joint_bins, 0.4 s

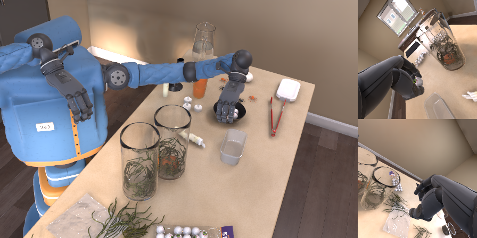R joints 139 14 -77 97 -91 84 -116, 439 60 360, 20 7 -98, 88 43 21, 40, tips 17 19 123, 26 76 125, 6 75 125, -15 76 121. L joints 33 84 17 80 110 -96 -48, 427 573 211, 19 -4 -98, -69 71 -16, 20, tips 17 -27 123, 25 -65 125, 6 -63 124, -14 -59 121. Torso joints 296. Camera 1324 -18 1087, -69 32 -65, 36 93 7

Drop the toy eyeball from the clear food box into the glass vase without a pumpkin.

112 134 133 140 113 97 111 108 128 128 128 128 128 128 128 128 128 128 128 128 120 176 109 164 176 180 182 14 129 124 127 127 130 127 128 128 128 128 128 128 128
